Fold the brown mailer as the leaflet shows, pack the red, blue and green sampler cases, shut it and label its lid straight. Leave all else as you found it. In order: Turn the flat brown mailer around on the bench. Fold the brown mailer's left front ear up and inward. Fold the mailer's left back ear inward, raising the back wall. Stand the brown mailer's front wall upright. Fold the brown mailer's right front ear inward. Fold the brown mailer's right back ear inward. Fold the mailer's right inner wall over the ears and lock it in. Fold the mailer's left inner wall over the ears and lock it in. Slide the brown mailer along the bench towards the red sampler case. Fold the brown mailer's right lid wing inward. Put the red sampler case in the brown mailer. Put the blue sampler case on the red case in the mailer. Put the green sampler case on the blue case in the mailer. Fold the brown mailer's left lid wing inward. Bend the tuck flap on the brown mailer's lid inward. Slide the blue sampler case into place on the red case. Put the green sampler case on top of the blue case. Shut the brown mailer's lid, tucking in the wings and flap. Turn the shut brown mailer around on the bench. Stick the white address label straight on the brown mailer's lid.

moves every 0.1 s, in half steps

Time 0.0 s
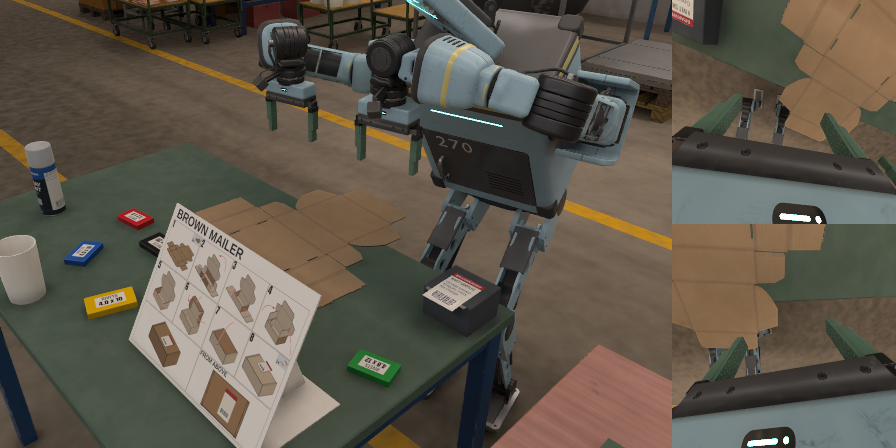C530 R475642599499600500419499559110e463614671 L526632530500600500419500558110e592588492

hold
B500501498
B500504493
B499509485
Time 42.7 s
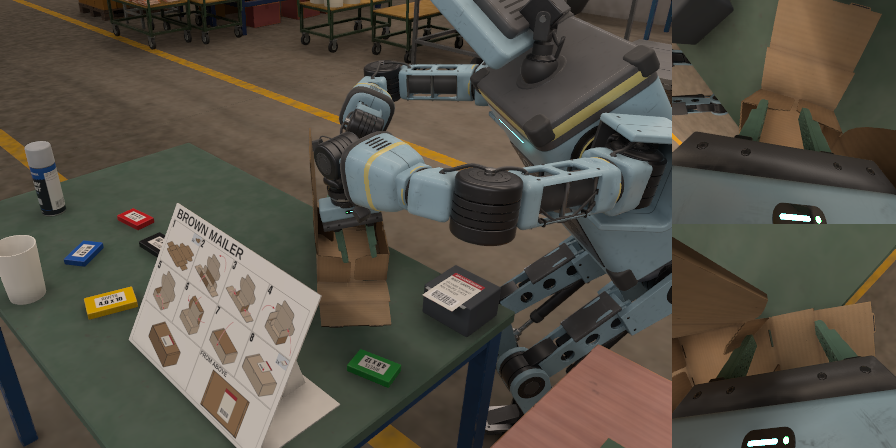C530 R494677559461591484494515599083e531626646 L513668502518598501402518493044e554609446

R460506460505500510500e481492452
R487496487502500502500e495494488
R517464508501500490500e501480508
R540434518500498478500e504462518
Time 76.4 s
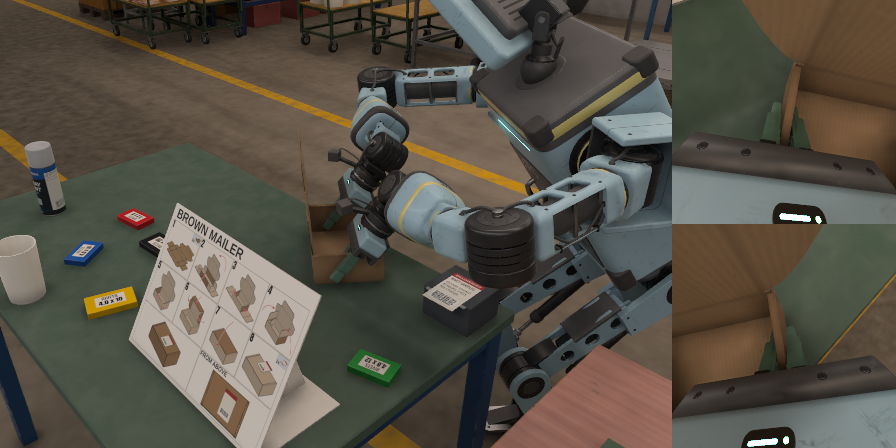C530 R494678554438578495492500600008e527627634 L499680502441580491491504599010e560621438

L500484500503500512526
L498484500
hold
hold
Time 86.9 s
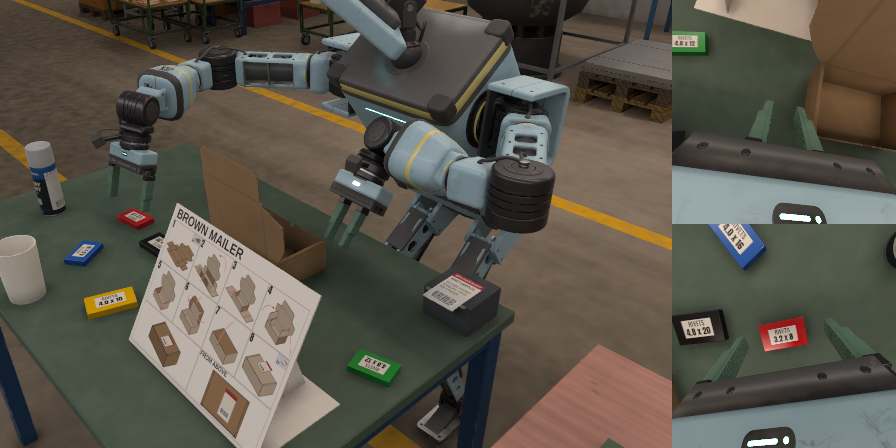C530 R382670565481595475421500561106e426616648 L501658500454578457431500572030e572613462

R512550503500504500484
R510556503
R504542500
R502522500
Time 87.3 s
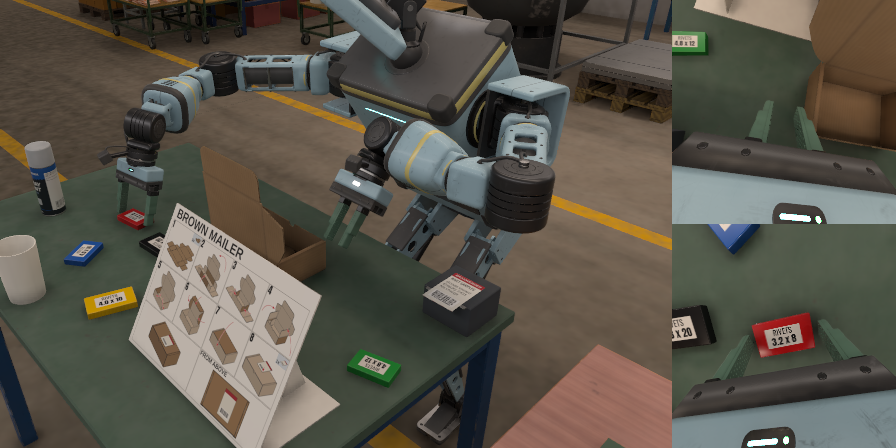C530 R384680565481595476422500562090e426620648 L501658500454578457431500572030e572613462

R500506500
hold
R500500500500500500460
R500500500500500500460
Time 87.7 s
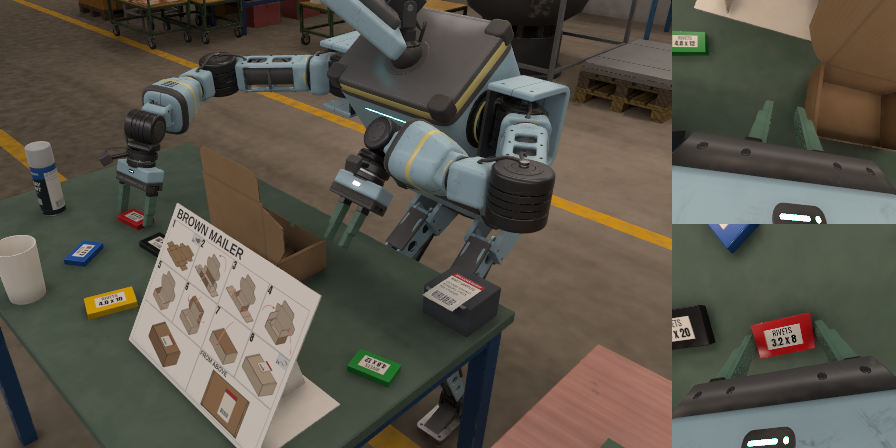C530 R383681565480595476422500562077e426621648 L501658500454578457431500572030e572613462

R500500500500500500460
R500500500500500500490
R500500500500500500490
R500500500500500500490
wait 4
R500476500
R506452499
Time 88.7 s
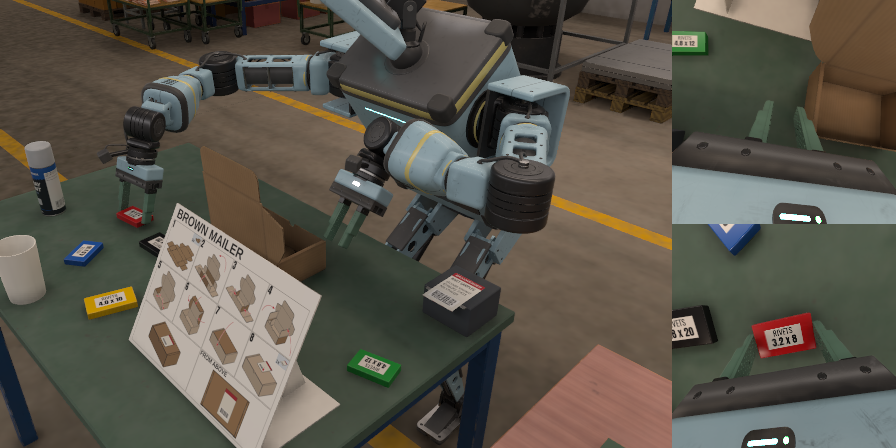C530 R383677565480595476422500562077e426620648 L501658500455578457431500572030e572613462

R542444498500502500500
R580452498e505474526
R599458500500504498500
R603460502500504498500
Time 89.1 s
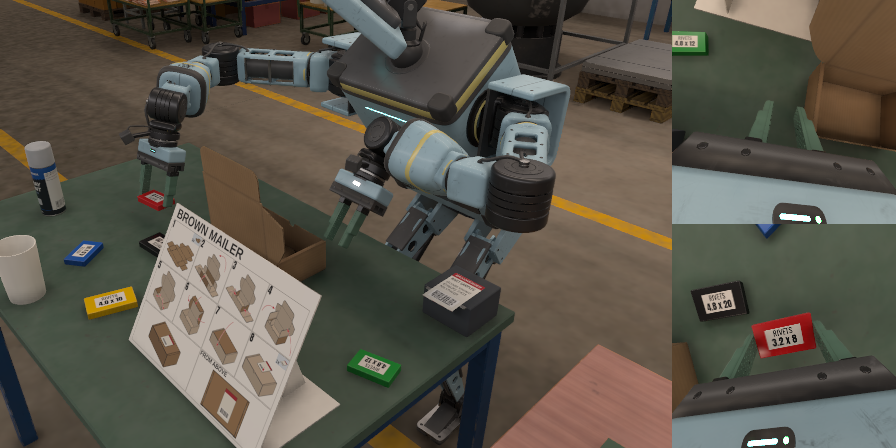C530 R400667565480595476423500564077e427615653 L501658500454578457431500572030e572613462

R603462502500504498500
R602460498500504498500
R597466486500506498500e498478482
R591474471
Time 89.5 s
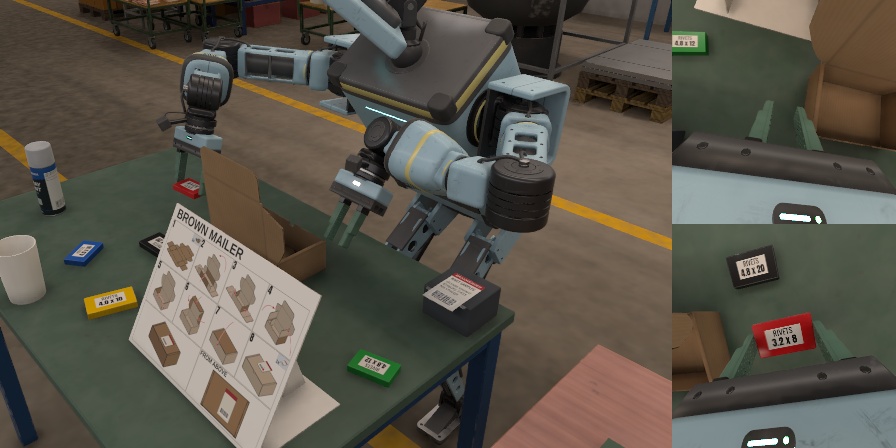C530 R421660563479595476426500567077e427612654 L501658500455578457431500572030e572613462

R585484449502504500500
R578496434502504500500
R574500422500504500500e494490402
R572502418498504498500e502488397
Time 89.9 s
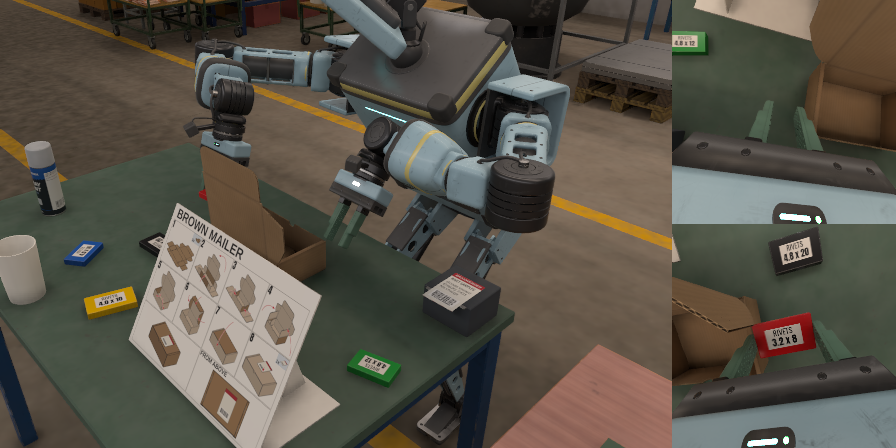C530 R438659549478595478428500569077e425610637 L501658500455578457431500572030e572613462

R572500420500504500500e508488397
R572502420500504500500e515494394
R570504420500504500500e522494397
R566508423498504500500e526498405
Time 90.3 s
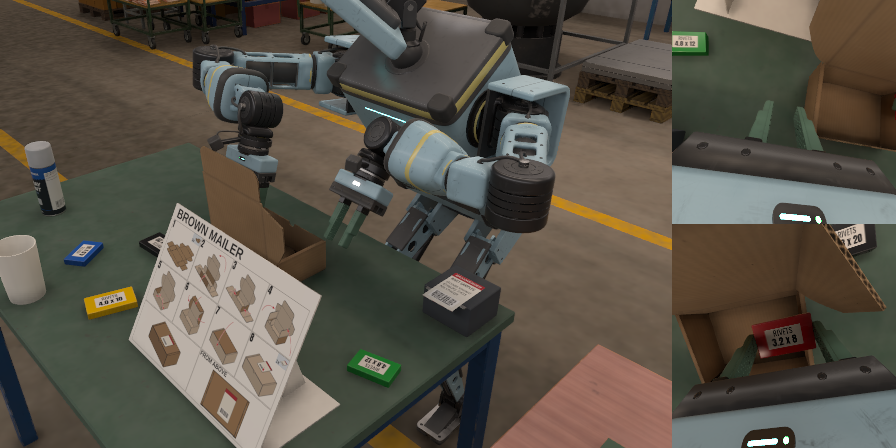C530 R453659532478595479430500571077e429608614 L501658500455578456431500572030e572613462

R556526434e528512417
R541550448500502500500e524524435
R522570464e516534458
R510580479e509544475
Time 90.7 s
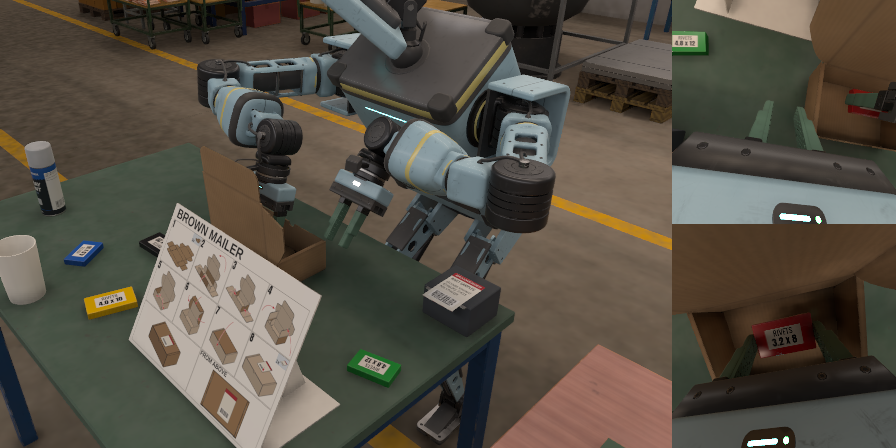C530 R461671521477595479431499572077e434612600 L501658500455578457431500572030e572613462

R503570490e505538487
R501552494498500500514
R502526498
R500510500
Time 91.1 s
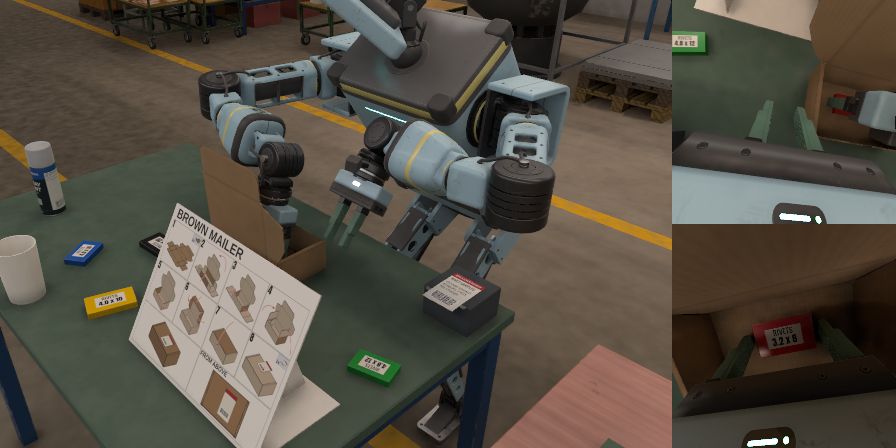C530 R461680520477595478431500572091e435618598 L501658500454578457431500572030e572613462

hold
hold
hold
R505460506
R511420509
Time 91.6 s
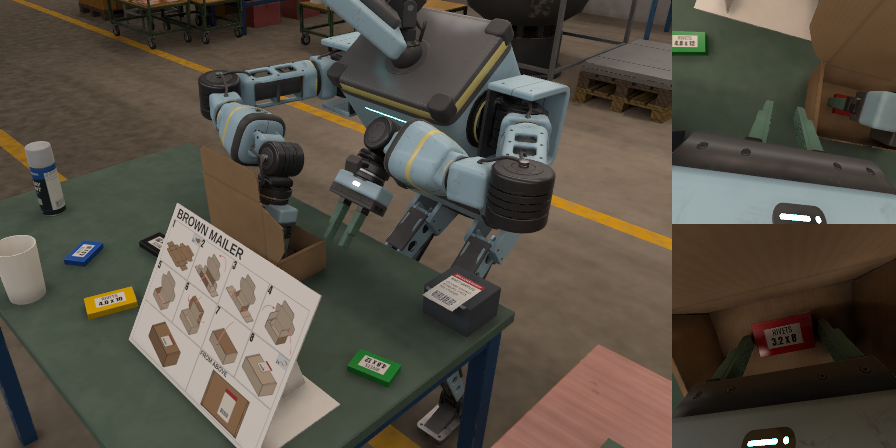C530 R461678521477595478431500572091e434617598 L501658500455578457431500572030e572613462

R513404511e500446504
R506414517e496448517
R476444541498494500500
R442478564496488502500
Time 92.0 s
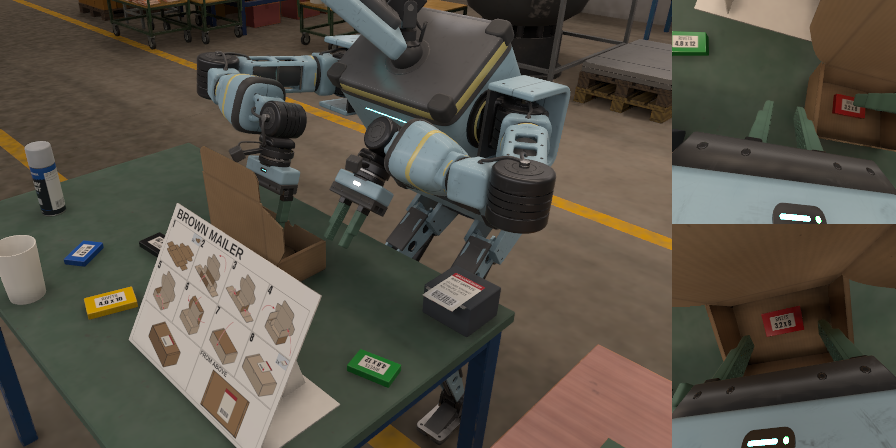C530 R461660525477595477430500571091e432608604 L501658500454578457431500572030e572613462

R426496578494486503500
R424498580492486503500e470504624
R426496578492486505500
R426496578492486505500
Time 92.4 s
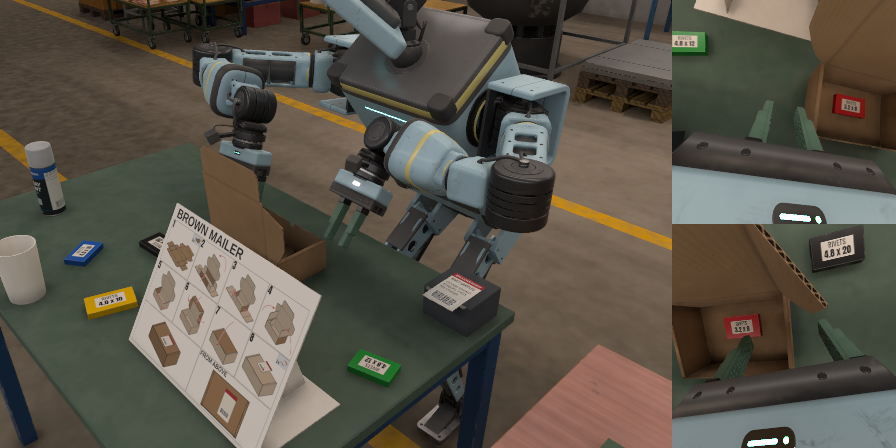C530 R445659542477593470423502563091e426609629 L501658500454578457431500572030e572613462

R426498580492486505500
R426498578492486505500
R424498566494486505500
R422500546494486503500
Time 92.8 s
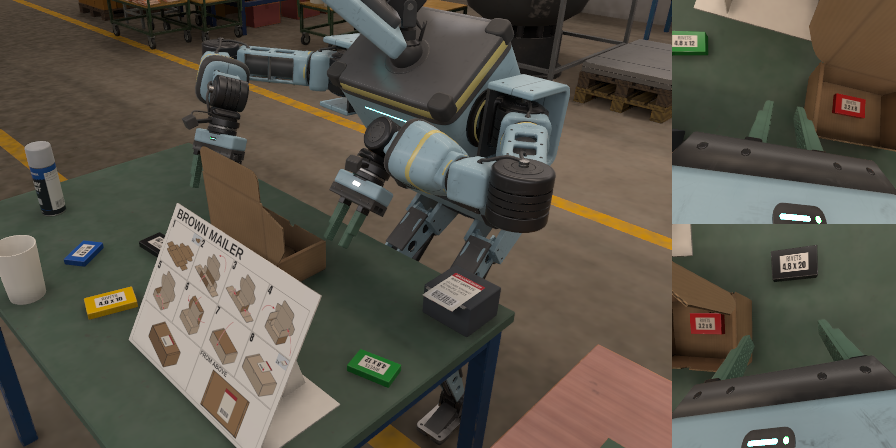C530 R429659558478590462416502554091e427613655 L501658500454578457431500572030e572613462

R417506517492486503500e512506543
R412512487492484505495e503502508
R410516461493484507500
R410518447492486505500
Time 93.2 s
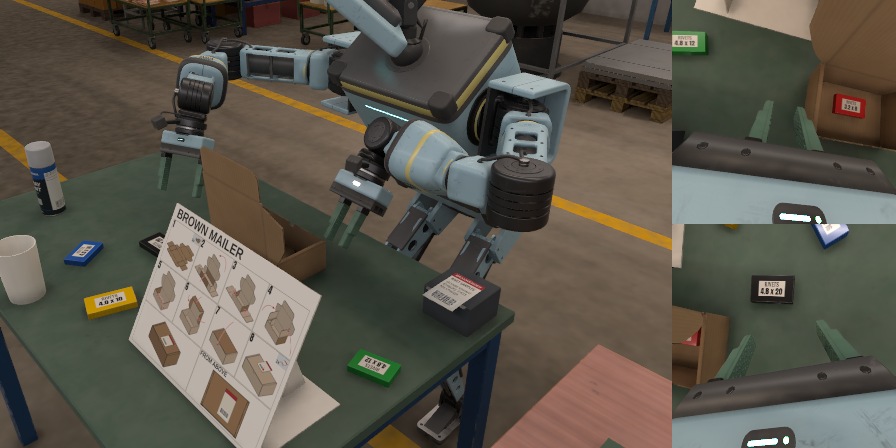C530 R411661557481587455410503544086e428615658 L501658500455578457431500572030e572613462

R408518441492486505500
R407518439493486507495
R409518439493486507500e489514431
R409516439492486505500e492514424
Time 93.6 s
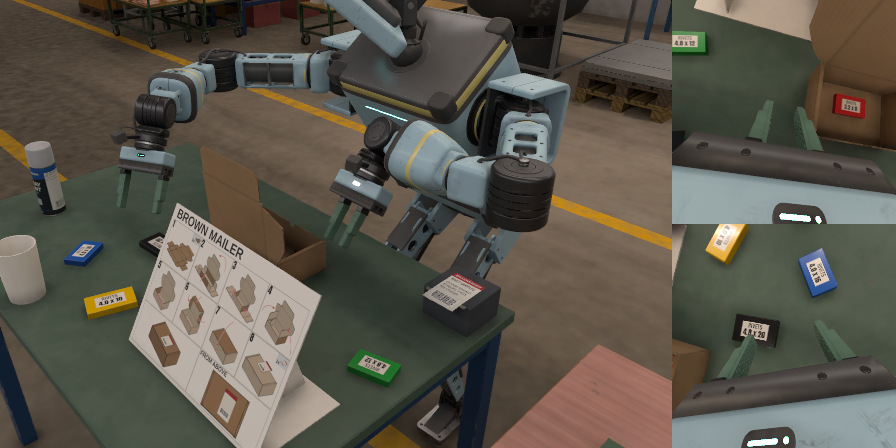C530 R391665544483584449406502534081e426618645 L501658500455578457431500572030e572613462

R411514441492486505500e495520416
R416516442492486505494e501522407
R429514451492488505500
R448508461494492505500
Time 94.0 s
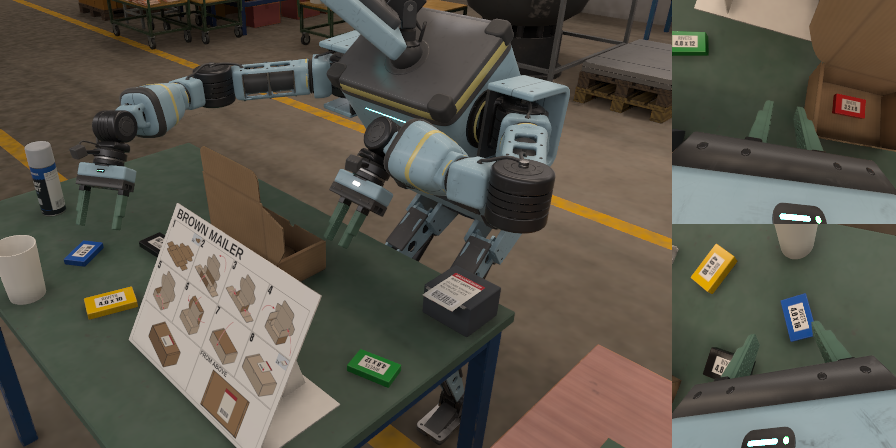C530 R373668533487581442403501524075e426623627 L501658500455578456431500572030e572613462

R457506468496494504500
R459506470496494504500
R468506477498496502500
R485504487
